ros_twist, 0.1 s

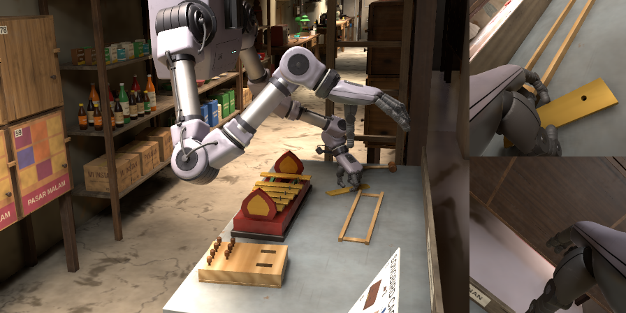R 522 -326 439, 36 1 -93, 92 14 35, 96, tips 15 -12 123, 26 105 124, 5 106 125, -16 106 122, -40 102 103. L 383 493 7, 0 0 -100, -79 61 0, 20, tips 15 -22 109, 23 -70 110, 5 -44 66, -12 -42 59, -27 -39 54. Base. Camera 582 -1472 728, -30 91 -29, 95 31 -3

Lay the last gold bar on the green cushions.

right_twist: {linear: {x: 0.000, y: 0.000, z: 0.000}, angular: {x: 0.00, y: 0.00, z: 0.00}}
right_gripper: {position: 0.096}
right_thumb: {thumb_x: 0.000, thumb_y: 0.000, thumb_z: 0.000}
right_index: {index_x: 0.000, index_y: 0.000, index_z: 0.000}
right_middle: {middle_x: 0.000, middle_y: 0.000, middle_z: 0.000}
right_ring: {ring_x: 0.000, ring_y: 0.000, ring_z: 0.000}
right_little: {little_x: 0.000, little_y: 0.000, little_z: 0.000}
left_twist: {linear: {x: 0.002, y: 0.003, z: 0.199}, angular: {x: 0.00, y: 0.00, z: 0.00}}
left_gripper: {position: 0.005}
left_thumb: {thumb_x: 0.000, thumb_y: 0.000, thumb_z: 0.000}
left_index: {index_x: 0.000, index_y: 0.000, index_z: 0.000}
left_middle: {middle_x: 0.000, middle_y: 0.000, middle_z: 0.000}
left_ring: {ring_x: 0.000, ring_y: 0.000, ring_z: 0.000}
left_little: {little_x: 0.000, little_y: 0.000, little_z: 0.000}
cmd_vel: {linear: {x: 0.000, y: 0.000}, angular: {z: 0.00}}
